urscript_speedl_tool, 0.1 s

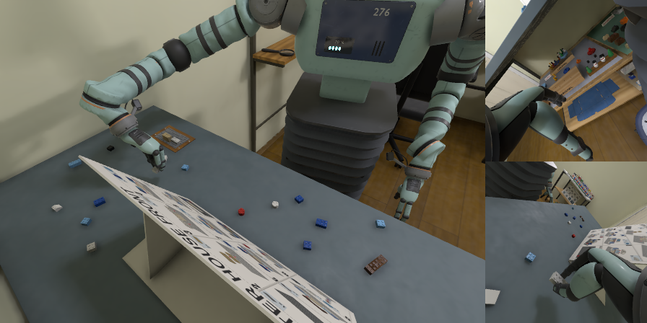R -241 427 449, -1 100 0, 85 1 -52, 4, tips 13 26 104, 13 49 106, 5 37 54. L 471 645 452, 0 100 0, 40 -1 92, 81, tips 13 10 103, 18 -89 104, 3 -90 105. Base. Camera 1286, -3 68 73, 100 4 0

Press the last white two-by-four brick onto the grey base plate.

speedl(in_tool([0.093, -0.131, -0.018, -0.05, 0.06, 1.26]), a=5) # right
rq_move(255) # right
set_thumb([0.000, 0.000, 0.000]) # right
set_index([0.000, 0.000, 0.000]) # right
set_middle([0.000, 0.011, -0.004]) # right
speedl(in_tool([0.000, 0.000, 0.000, 0.00, 0.00, 0.00]), a=5) # left
rq_move(0) # left
set_thumb([0.000, 0.000, 0.000]) # left
set_index([0.000, 0.000, 0.000]) # left
set_middle([0.000, 0.000, 0.000]) # left
set_base([0.000, 0.000, 0.00])
